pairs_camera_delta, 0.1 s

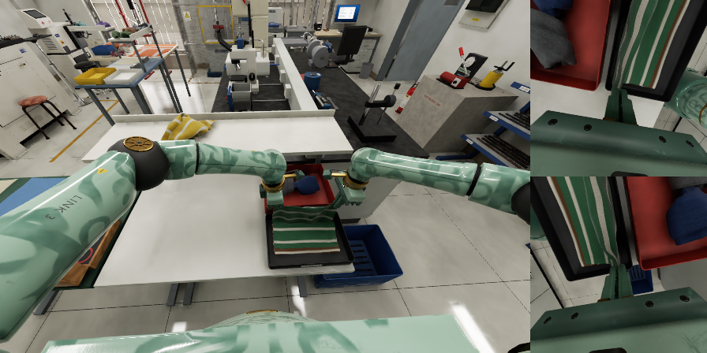R 261 100 642, -11 67 73, -5 -74 67, 2. L 38 106 631, 10 66 74, 5 74 -67, 2. Base. Head -3 48. Camera 688, 0 -67 -74

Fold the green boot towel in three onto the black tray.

R: position x=+0 y=+6 z=+10 rotation rx=+2.3 ry=+0.1 rz=+0.6 grip=-2 | L: position x=+1 y=+7 z=+11 rotation rx=+2.1 ry=-0.2 rz=+0.2 grip=-2 | head pan=-0.1 tilt=+0.1
